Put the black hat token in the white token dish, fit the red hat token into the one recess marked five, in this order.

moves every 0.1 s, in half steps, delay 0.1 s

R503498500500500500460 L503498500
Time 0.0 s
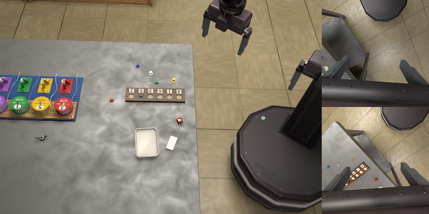C555 R551682434500600500580500440110e561592505 L602675379500600500580500441110e672564373

R497500500499500502460
R488504498497500503460e503492497
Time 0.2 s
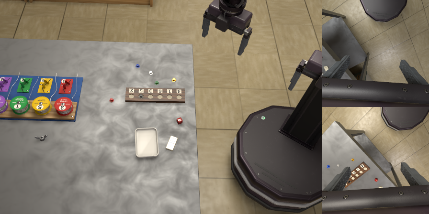C555 R551682434500600500580500440110e561592505 L602675379500600500580500441110e672564373

R471510494495500503500e501492496
R451518491492500506460
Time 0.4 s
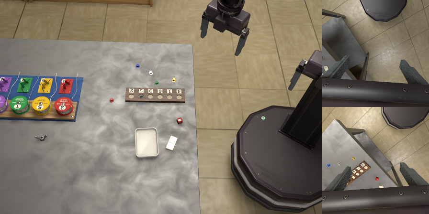C555 R548683433499600499580500441099e562592504 L602675379500600500580500441110e672564373

R433526487488500508460
R417534484486500511460
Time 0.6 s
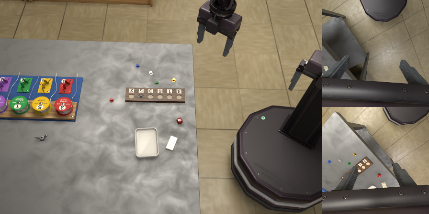C555 R542685432496600495580500440070e561592504 L602675379500600500580500441110e671564373

R410540483484500513463
R409544482483500514500
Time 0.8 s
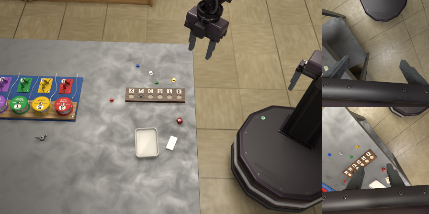C555 R532690430493599490580500441042e559595504 L602675379500600500580500441110e671564373

R409546482483500514500
R413548483483500514500
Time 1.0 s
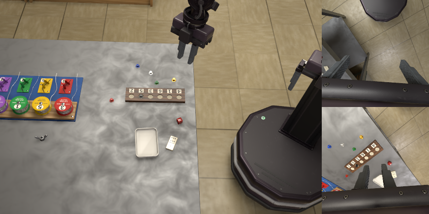C555 R521695428488598483580500441026e557599504 L602675379500600500580500441110e671564373

R416554483483500514500e478548495 L504500501
R419558483483500514500
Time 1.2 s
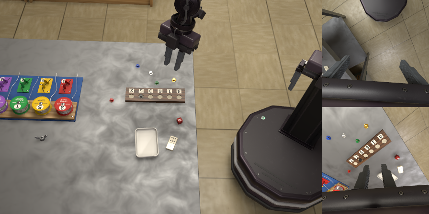C555 R512701426483596477580500441026e555604504 L602675379500600500580500441110e672564373

R423562484481500513500
R429566483481500513500
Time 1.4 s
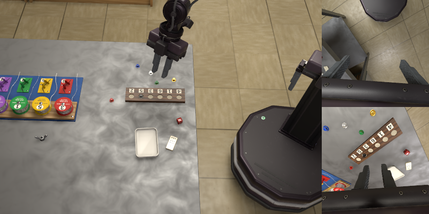C555 R503708424479593471581500441026e552610503 L602675379500600500580500441110e672565373

R442566489484500513500
R459562493488502511500
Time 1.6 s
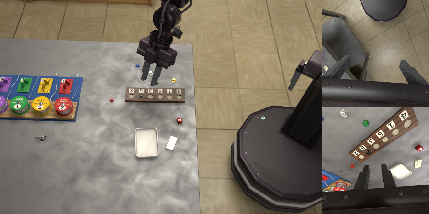C555 R495716423475590465581500441026e550619504 L602675379500600500580500441110e672565373

R475546495491502508500
R488528495493500505500
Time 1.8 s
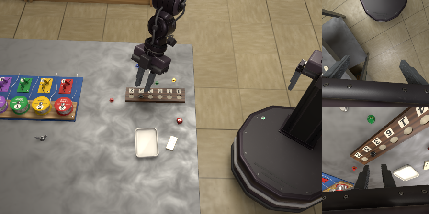C555 R490723422472588462580500440026e550630505 L602675379500600500580500441110e672564373

R497514497496500505500
hold
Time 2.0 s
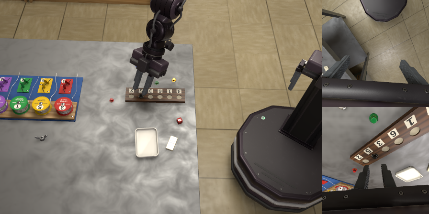C555 R489725421471587460580500440026e551635505 L602675379500600500580500441110e672564373

hold
hold
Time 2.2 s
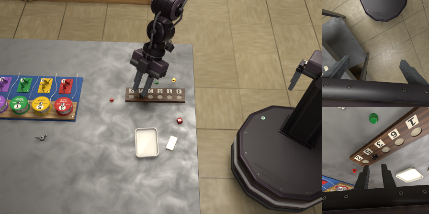C555 R489726421470587460580500440026e551635505 L602675379500600500580500441110e672564373

hold
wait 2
R506494502
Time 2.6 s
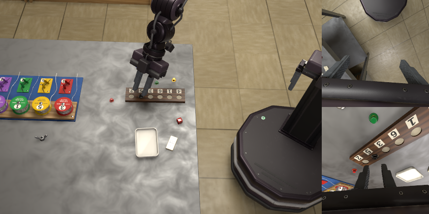C555 R489726421470587460580500440026e551635505 L602675379500600500580500441110e672565373

R506492502
hold
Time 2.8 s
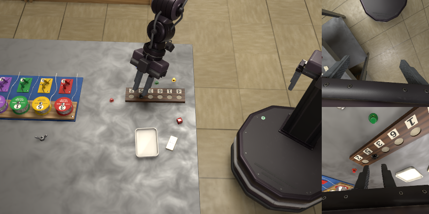C555 R489725421470587460580500440026e551635505 L602675379500600500580500441110e672565373

hold
R503508503
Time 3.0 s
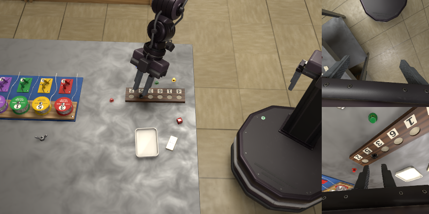C555 R489725421470587460580500440026e551634505 L602675379500600500580500441110e672565373

R503518503
R503522503
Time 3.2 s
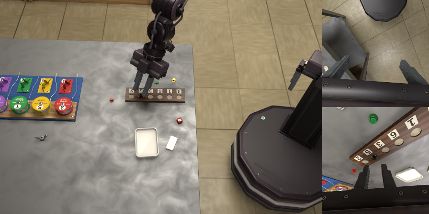C555 R489727421470587460580500440026e551635505 L602675379500600500580500441110e672565373

R502518501
R502512501
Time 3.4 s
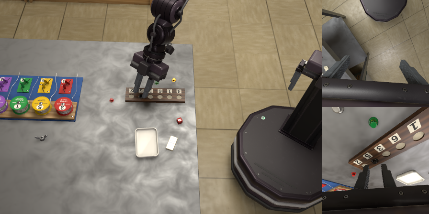C555 R489729421470587460580500440026e551638505 L602675379500600500580500441110e672565373

R504508501
hold
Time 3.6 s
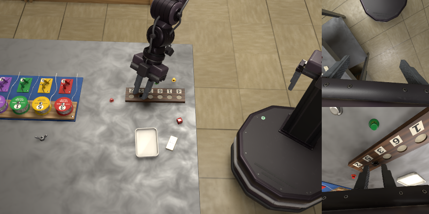C555 R489731421470587460580500440026e552641505 L602675379500600500580500441110e672565373

R504500501
R502498501500500500474
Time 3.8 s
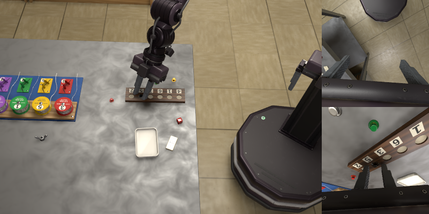C555 R489731421470587460580500440026e552641505 L602675379500600500580500441110e672565373

R502498501
hold
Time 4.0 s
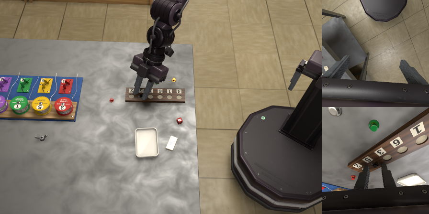C555 R489731421470587460580500440026e552642505 L602675379500600500580500441110e672565373

hold
hold
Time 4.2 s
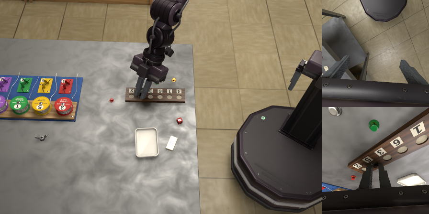C555 R489731421470587460580500440009e552642505 L602675379500600500580500441110e672565373

hold
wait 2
R504486501
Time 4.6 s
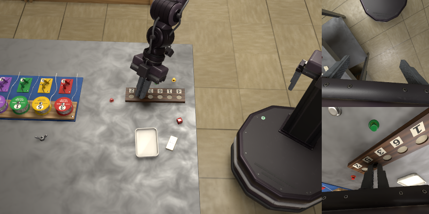C555 R489731421470587460580500440008e552642505 L602675379500600500580500441110e672565373

R504474495
R507468469
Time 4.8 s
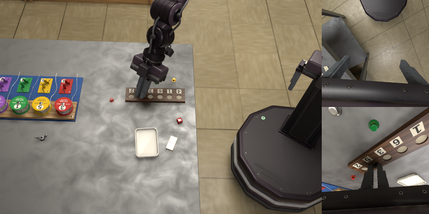C555 R489731421470587460580500440008e552641505 L602675379500600500580500441110e672565373

R510468441
R513478415
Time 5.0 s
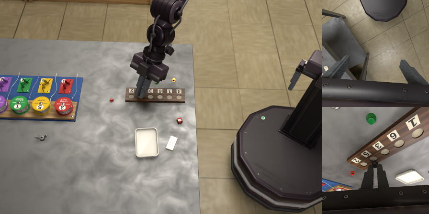C555 R489727418470587460580500440008e552642504 L602675379500600500580500441110e672565373

R514486398
R516496389
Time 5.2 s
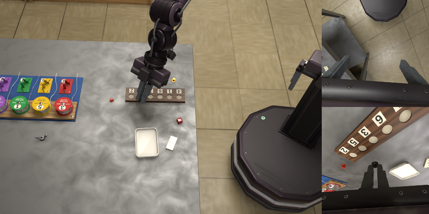C555 R490725409470587460580500440008e551651499 L602675379500600500580500441110e672565373

R516502392
R514506403
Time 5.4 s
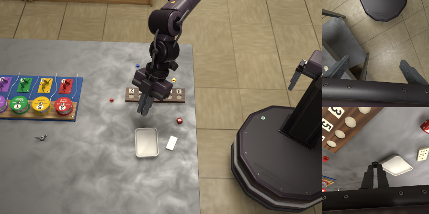C555 R492725394470587460580500441008e550662485 L602675379500600500580500441110e672565373

R512510422
R509512448
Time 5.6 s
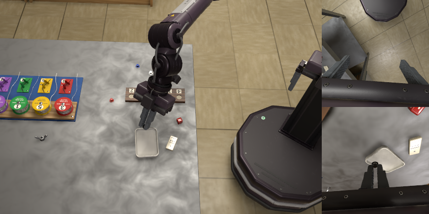C555 R493726386470587460580500440008e550664480 L602675379500600500580500441110e672564373

R507510472
R503506490
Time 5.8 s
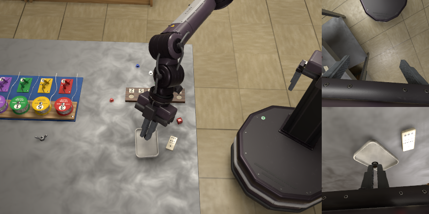C555 R494727379470587460580500440008e550667474 L602675379500600500580500441110e672564373

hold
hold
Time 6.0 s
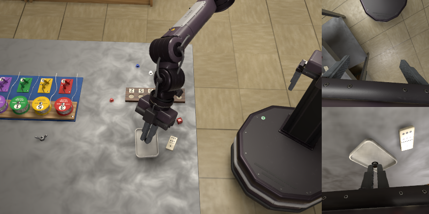C555 R494728378470587460580500440008e550667473 L602675379500600500580500441110e672564373

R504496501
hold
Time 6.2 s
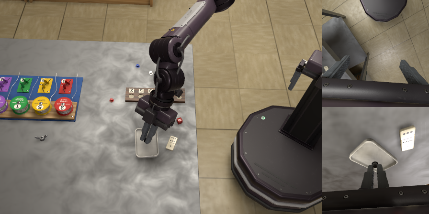C555 R494728378470587460580500440008e550667473 L602675379500600500580500441110e672564373

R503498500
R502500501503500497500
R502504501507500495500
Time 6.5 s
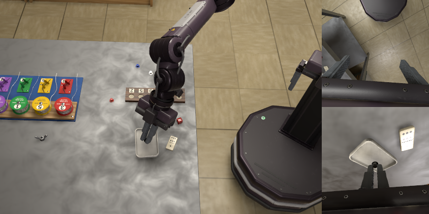C555 R494728378470587460580500440008e550667473 L602675379500600500580500441110e672564373

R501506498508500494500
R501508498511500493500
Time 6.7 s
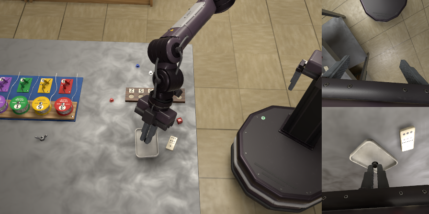C555 R494729378472588462580500440008e550667471 L602675379500600500580500441110e672564373

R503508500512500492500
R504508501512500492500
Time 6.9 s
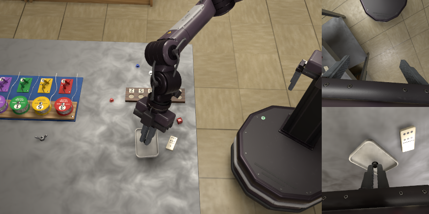C555 R494730378474590465580500440008e549667467 L602675379500600500580500441110e672564373

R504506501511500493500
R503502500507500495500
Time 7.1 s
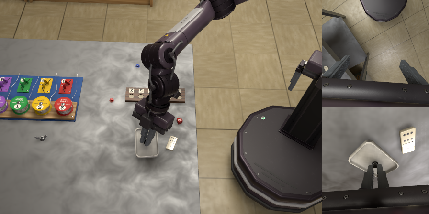C555 R494732378478593469580500440008e549666463 L602675379500600500580500441110e672564373

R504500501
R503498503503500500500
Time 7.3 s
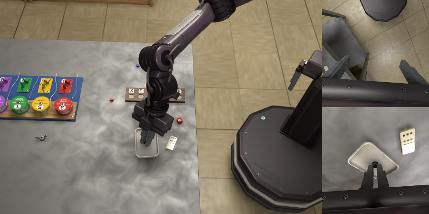C555 R494732377480594472580500440008e549666461 L602675379500600500580500441110e672564373

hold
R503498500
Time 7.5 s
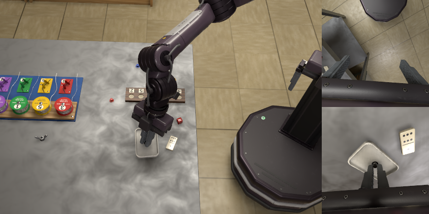C555 R494732378480594473580500440008e549666460 L602675379500600500580500441110e672564373

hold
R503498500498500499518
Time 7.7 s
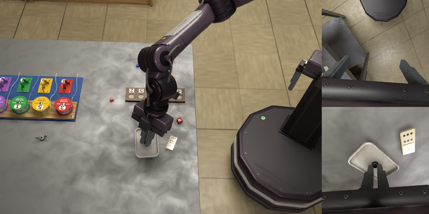C555 R494732378480594473580500440008e549666460 L602675379500600500580500441110e672564373

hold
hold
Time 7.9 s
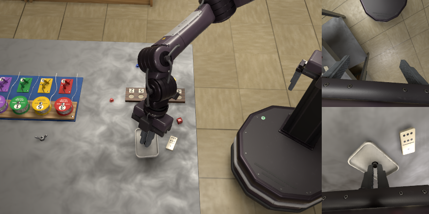C555 R494732377480594473580500440008e549666460 L602675379500600500580500441110e672564373

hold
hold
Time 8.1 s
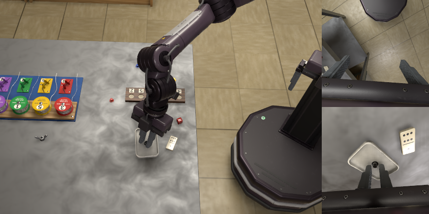C555 R494732377481594473580499441026e549666460 L602675379500600500580500441110e672564373

hold
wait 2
R503488503
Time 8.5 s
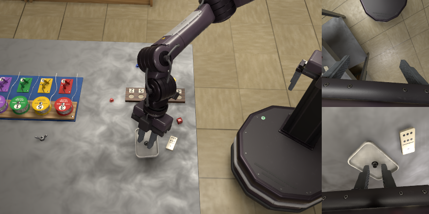C555 R494732377481594473580499441026e549666460 L602675379500600500580500441110e672564373

R501476506
R489466520497500503500
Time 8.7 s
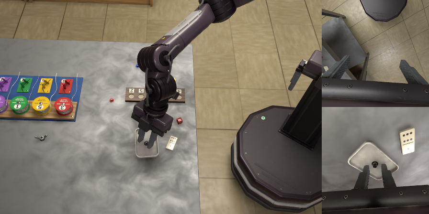C555 R494732378481594473580499441026e548665460 L602675379500600500580500441110e672564373

R476464539496500505500
R459472562493500505500
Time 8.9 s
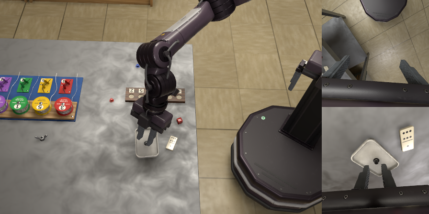C555 R493728379480594472580500441026e548665462 L602675379500600500580500441110e672564373

R448480576492500506500
R443488585492500506500
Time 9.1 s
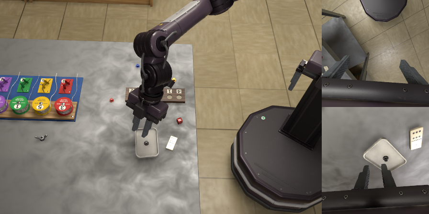C555 R488725386478593470580500440026e547663468 L602675379500600500580500441110e672564373

R443492585491500505500
R443498585492500506500
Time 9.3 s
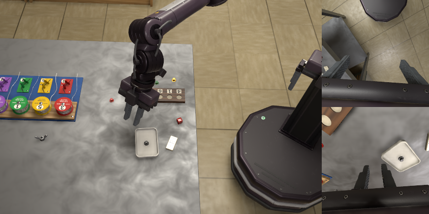C555 R482724395476591467580500440026e547661475 L602675379500600500580500441110e672564373

R446502582492500506500
R450506573492500506500
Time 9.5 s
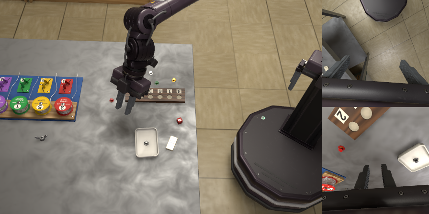C555 R475724404474590464580500441026e547659481 L602675379500600500580500441110e672564373

R462510559493500505500
R476510539496500505500
